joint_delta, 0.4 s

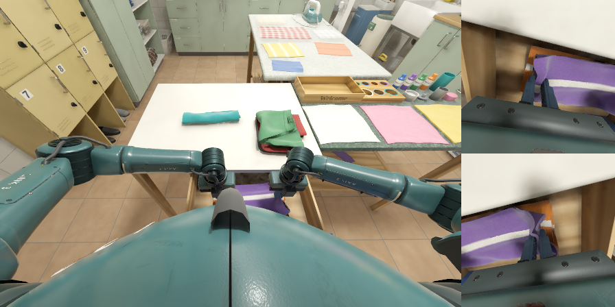R joints 44 46 -76 109 -125 79 -119, 369 -176 763, 0 4 -100, 1 -100 -4, 8. L joints 62 23 -98 101 -120 74 -97, 365 37 766, 1 -5 -100, 1 -100 5, 14. Torso joints 414. Base. Head 0 52. Camera 105 0 1335, 62 0 -78, 0 -100 0

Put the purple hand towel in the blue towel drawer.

R481498487494471480512497 L482497486495473484510494 B500500500
